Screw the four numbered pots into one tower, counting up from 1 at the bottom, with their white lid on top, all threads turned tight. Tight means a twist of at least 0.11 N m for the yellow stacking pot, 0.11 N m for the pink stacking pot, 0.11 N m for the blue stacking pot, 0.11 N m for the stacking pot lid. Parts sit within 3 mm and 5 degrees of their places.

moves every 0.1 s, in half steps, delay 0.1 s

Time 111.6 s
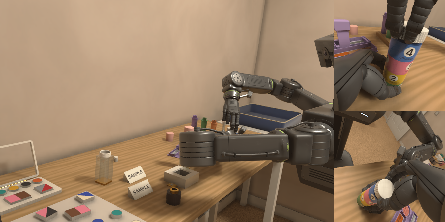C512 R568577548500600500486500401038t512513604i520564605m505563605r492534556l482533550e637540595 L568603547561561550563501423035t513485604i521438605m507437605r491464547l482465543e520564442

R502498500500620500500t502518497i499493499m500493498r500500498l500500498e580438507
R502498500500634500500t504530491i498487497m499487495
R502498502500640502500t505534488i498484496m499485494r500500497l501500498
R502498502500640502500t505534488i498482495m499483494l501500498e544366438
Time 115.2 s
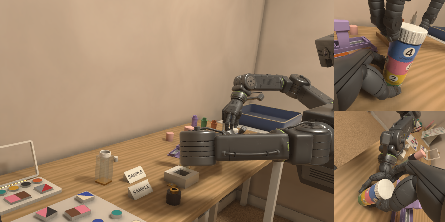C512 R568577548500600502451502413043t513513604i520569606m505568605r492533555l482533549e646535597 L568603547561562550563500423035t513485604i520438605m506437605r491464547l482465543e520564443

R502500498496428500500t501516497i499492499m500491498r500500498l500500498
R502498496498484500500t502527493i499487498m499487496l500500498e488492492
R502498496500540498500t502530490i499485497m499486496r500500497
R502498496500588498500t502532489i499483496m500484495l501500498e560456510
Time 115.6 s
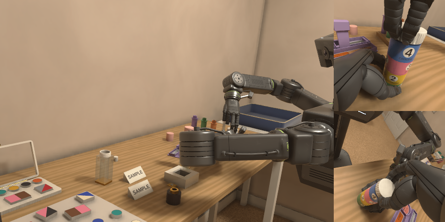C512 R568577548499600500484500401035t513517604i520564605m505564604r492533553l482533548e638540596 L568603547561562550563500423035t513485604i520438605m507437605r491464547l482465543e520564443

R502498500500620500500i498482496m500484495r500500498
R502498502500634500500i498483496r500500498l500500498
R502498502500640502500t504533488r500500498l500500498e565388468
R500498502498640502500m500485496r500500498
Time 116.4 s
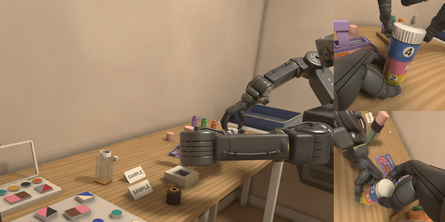C512 R568577548502600500400502503034t512516604i520563605m505563605r492534548l482534544e653509585 L568603547561562550563500423035t513485604i520438606m506437605r491464547l482465543e520564443

R500500498502642504500e426440393
R500500498502640502500r499501499l500501499e415474415
R502500496502630502500
R502500496502612500500
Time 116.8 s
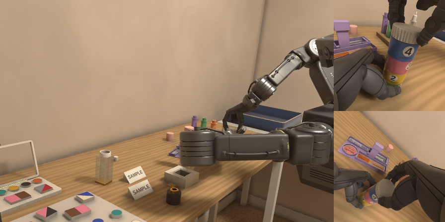C512 R568577548500600500432501573034t512516604i520563605m505563605r492535547l482535543e643497567 L568603547561562550563500423035t513485604i520438606m506437605r491464547l482465543e520564443

R502500496502594500500
R502500496500584500500e448498440
R502500498500580500500t506533488r500501500
R502500498500578500500
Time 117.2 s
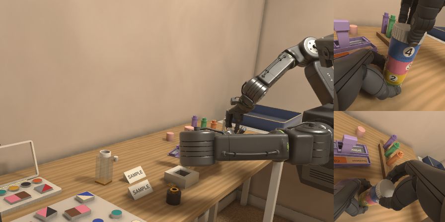C512 R568577548500600500480500598034t510517604i520563605m505563605r491535547l482535543e632497557 L568603547561562550563500422035t513485604i520438606m507437606r491464547l482465543e520564443

R502500498500578498500e458506441
R502500500500578498500t509533487m499484494e463500421
R502498500500568500500e471496415
R502498500500550502500t511533487e480498435
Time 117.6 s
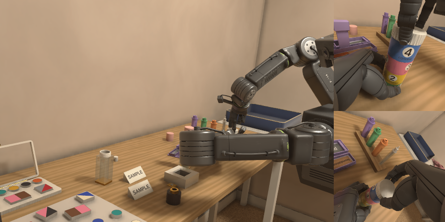C512 R568578548501600500523500597033t508517604i521563605m506563605r491536547l482535543e625497547 L568603547561562550563500422035t512484604i520437606m507436606r491464547l482465543e520564443

R502498500500532502500
R502500502500496500500t515532488m499482494e500502508 L502500500500500500500
Rt517533488 Lm498519493
hold
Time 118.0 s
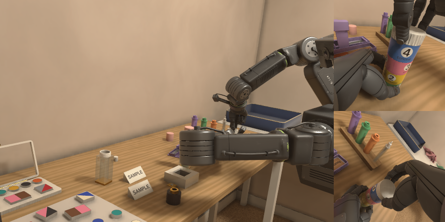C512 R568578548500600501535499594033t506517604i521562605m506564605r491536547l482535543e623496539 L568602547562562549562500422035t511484604i521437606m507435606r491464547l482465543e520564443

R504500500500496500500 L502500500
R502500500t515533487i496484496m498483494 Lt505468489
L502500500500500500500
Rt515534487
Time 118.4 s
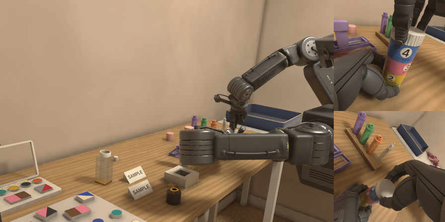C512 R568578548501600501531499595033t509517604i521563605m506563605r491536547l482535543e624496542 L568602547562562549562500422035t510484604i520437606m506435606r491464547l482465543e520563443

Lt507467489m498520493
hold
Rt516534486 L502500500500500500500
hold
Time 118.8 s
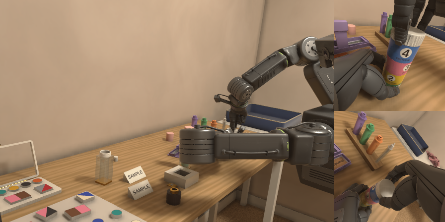C512 R568578548501600501531499595034t510517604i520563605m505563605r491536547l482535543e624496542 L568602547563562548561499421035t510484604i520437606m505435606r491464547l482465543e520563443

hold
hold
Rt511533487m499486495 Lt508469490i498518495m499519493
Rt504517496i499492499m500493498 Lt504485497i499509498m500510497
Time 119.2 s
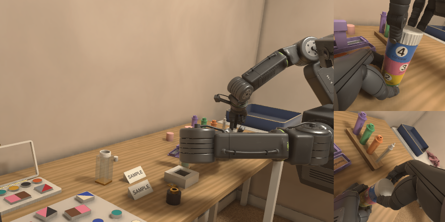C512 R568578547500600500531500595034t516516604i519563605m505562605r491536547l482535543e624496542 L568602547563562547560499420034t510483604i520438606m505435606r491464547l482465543e520562443

Rt498500500i501500500m500501500 Lt501500500i500499500m500500501
Rt498499500i500501500 Lt500501500m500499500
Rt500499500i500502500m500502500 L502498500t500501500i499498500m500499500
Rt501499500i499502500m500502500 Lt500502500i499498500m500498499
Rt501498500i500503500m500504500 Lt500503500i500497500m500497500
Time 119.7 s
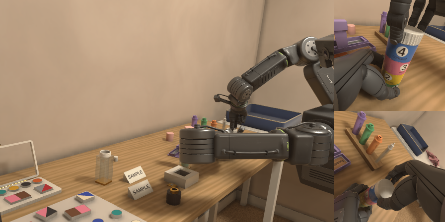C512 R568578548500600500532499595038t513513605i520565605m505563605r491536547l482535543e624496542 L568602547563562548561499421038t510486604i521436606m505433607r491464547l482465543e520563443

Rt500493499i500507500m500507500r500498502l500500502 Lt501507500i500493499m500494499r500500502l500501501
Rt499495500i500505500m500504500r500498505l500499503 Lt502505500i500495499m500497499r500502505l500502504
Rt499498500i500501500r500498505l501497504 Lt502503500m500500499r500501503l500501503
Rt499500500i500499500m500501500r500500503l501498504 Lr500501505l501502503
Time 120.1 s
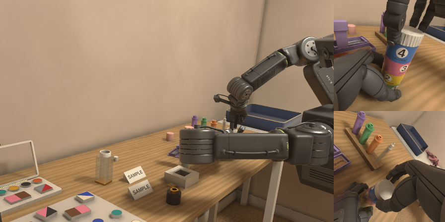C512 R568578548501600501532499595049t514508604i520571605m505569605r492534549l482535545e624496542 L568602547563562548561499421049t511491604i520430605m506428606r491465549l481466544e520563443

R504486500t499499500i500501500m500502500r500500502l500500503e506494496 L494490492502496502500t501501500i500499500m500499500r500501504l501501504
R504466502498500500500t499500500i501500500m500501500r500500502l500500502e517486483 L479476481t501500500i500501500m499500500
R512442510t500497500i500503500m500503500e535472477 L463452467t500503500i500497500m500497500
R525424523t500500501i500501500m500501500r500500502l500500501e551464472 L451426462t500500501i500500501m500501500r500500501
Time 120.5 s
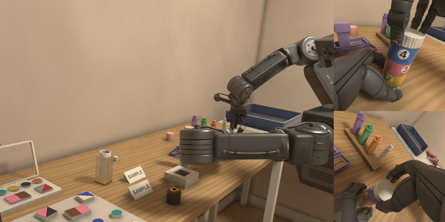C512 R568576548501600500532500595050t513508604i520571605m505571605r492533553l482533549e625495541 L566601546562562549562500422050t512492604i520429605m505429605r491466554l482468549e520562441

R537414539t500496500i500504500m500504500e565458478 L447402464t500504500i500496500m500496500
R550410550e575460481 L449384472
R552414554e573464483 L451376478
R552422552e567470484 L451372482
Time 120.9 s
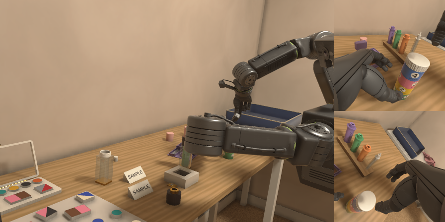C512 R572563553500600500532500595057t512505605i520574605m505574605r492533555l482533550e634489537 L558587540561562550563500422056t512495604i520426605m505426605r491466555l482468550e522550430

R546434544e555478484 L453374482
R537448537e543484484 L457380483500500500500
R525464525e528490487 L467396485
R515480515 L476416487
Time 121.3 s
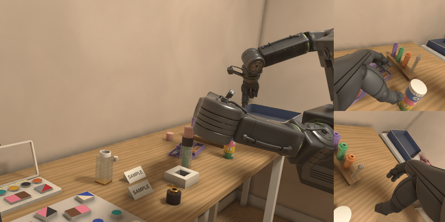C512 R580552560500600499532501595059t512503604i520575605m505575605r492533555l482533550e645485534 L549567537561562550563501422058t512496604i520425605m505425605r491466555l482468550e526540423

L484444491
L492468494
hold
hold
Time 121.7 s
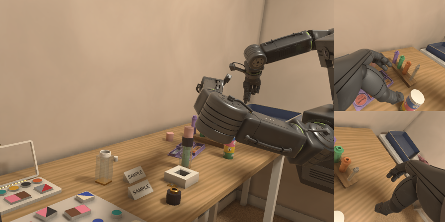C512 R581549562501600500532500595059t512503604i520575605m505575605r492533555l482533550e647484533 L545556536561562550563500422059t512496604i520425605m505425605r491466555l482468550e528538421

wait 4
L504500502
hold
hold
hold
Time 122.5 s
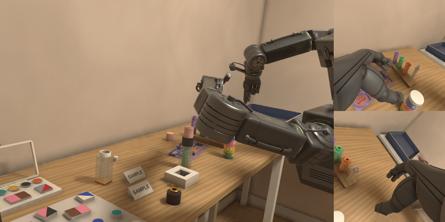C512 R581549562501600500532500595059t512503604i520575605m505575605r492533555l482533550e647484533 L545556536561562550563500422059t512496604i520425605m505425605r491466555l482468550e527538421

hold
hold
hold
hold
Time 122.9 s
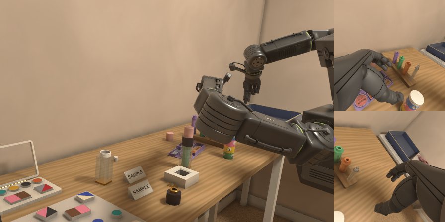C512 R581549562501600500532500595059t512503604i520575605m505575605r492533555l482533550e647484533 L545556536561562550563500422059t512496604i520425605m505425605r491466555l482468550e527538421

hold
hold
hold
hold
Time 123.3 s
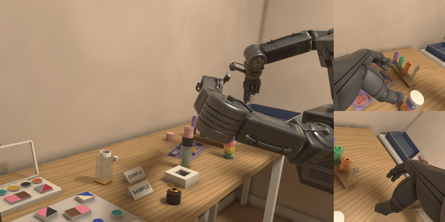C512 R581549562501600500532500595059t512503604i520575605m505575605r492533555l482533550e647484533 L545556536561562550563500422059t512496604i520425605m505425605r491466555l482468550e527538421

done
